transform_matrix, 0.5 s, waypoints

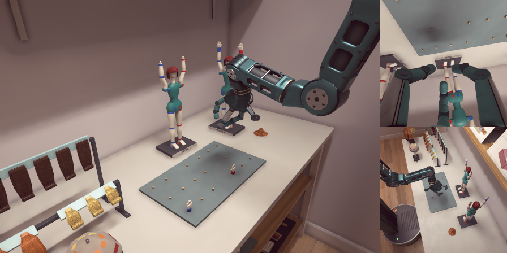R 514 -62 180, 52 8 -85, 49 79 37, 38, tips 0 -28 153, 24 14 153, -23 13 152. Base. Camera -10 674 596, 61 -66 -44, -74 -67 -2
matrix: -0.697 0.489 0.524 0.514 0.610 0.789 0.075 -0.062 -0.377 0.372 -0.848 0.180; gripper: 0.038; thumb: 0.000 -0.028 0.153; index: 0.024 0.014 0.153; middle: -0.023 0.013 0.152
base: 0.000 0.000 0.000

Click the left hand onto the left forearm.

matrix: -0.940 -0.058 0.336 0.479 -0.010 0.990 0.142 -0.042 -0.341 0.130 -0.931 0.149; gripper: 0.039
